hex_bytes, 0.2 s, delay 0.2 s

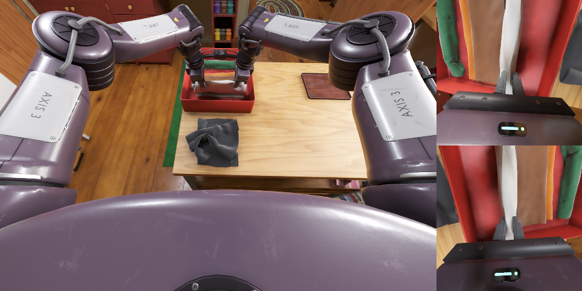R 83 504 578, -14 96 23, 0 -23 97, 14. L -66 504 578, 14 96 23, 0 23 -97, 12. Base. Head 0 63. Camera 602, 1 89 46, 100 -1 0

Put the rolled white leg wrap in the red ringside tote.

7FD781825851802816E797F28868297A88057EBE9D800800800800800
